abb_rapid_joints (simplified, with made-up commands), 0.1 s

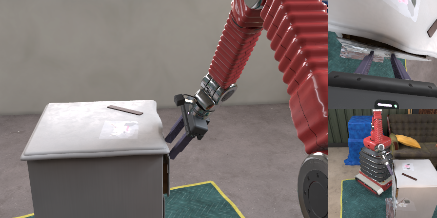R joints 42 44 98 61 28 -144, 607 -377 767, 55 5 -83, 65 -66 38, 56. Camera -36 509 1310, 56 -75 -35, -80 -61 0
MoveAbsJ [41.9,43.8,97.5,60.7,27.8,-143.7], v10, fine, tool0;
g_MoveTo 56.4;

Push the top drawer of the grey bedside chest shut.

MoveAbsJ [41.3,44.3,97.0,60.9,28.4,-144.2], v60, fine, tool0;
